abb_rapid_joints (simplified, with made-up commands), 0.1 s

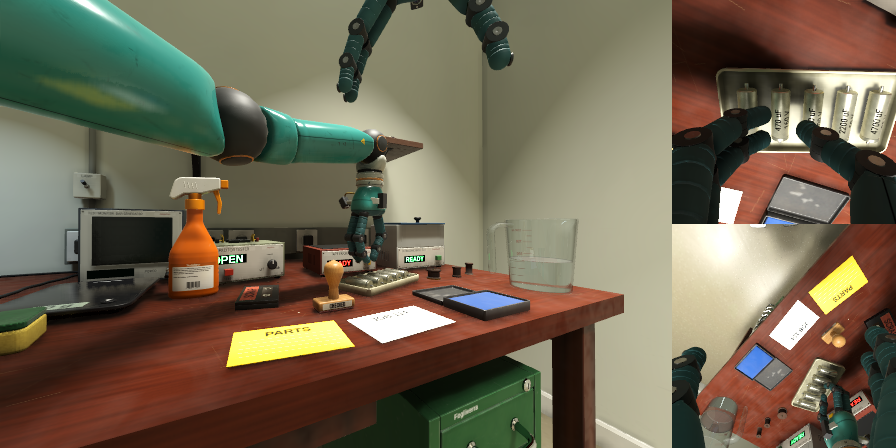R joints 158 39 -79 80 125 -103 -11, 437 41 294, 0 0 -100, 0 100 0, 126, tips 0 -75 146, 12 74 147, -12 74 147. L joints 122 39 -66 43 -97 98 5, 699 151 68, 3 3 -100, 90 -44 1, 20, tips 0 19 145, 12 -18 147, -12 -18 147. Torso joints 296. Camera 170 31 132, 94 34 1, 34 -94 0
T_ROB_R: MoveAbsJ [157.9,39.2,-79.4,79.5,124.9,-103.1,-10.9], v10, fine, tool0;
T_ROB_R: g_MoveTo 126.1;
T_ROB_R: Set_thumb [0.0,-74.9,145.6];
T_ROB_R: Set_index [11.5,73.6,146.7];
T_ROB_R: Set_middle [-11.5,73.6,146.7];
T_ROB_L: MoveAbsJ [121.7,38.7,-66.2,43.2,-97.1,98.1,4.6], v10, fine, tool0;
T_ROB_L: g_MoveTo 20.1;
T_ROB_L: Set_thumb [0.0,18.8,145.4];
T_ROB_L: Set_index [11.5,-18.4,146.8];
T_ROB_L: Set_middle [-11.5,-18.4,146.8];
Set_torso [296.4];

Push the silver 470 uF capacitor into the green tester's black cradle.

T_ROB_L: MoveAbsJ [122.2,37.1,-67.1,40.5,-97.8,98.3,3.6], v150, fine, tool0;
T_ROB_L: g_MoveTo 20.4;
T_ROB_L: Set_thumb [0.0,19.1,145.5];
T_ROB_L: Set_index [11.5,-18.8,147.0];
T_ROB_L: Set_middle [-11.5,-18.8,147.0];
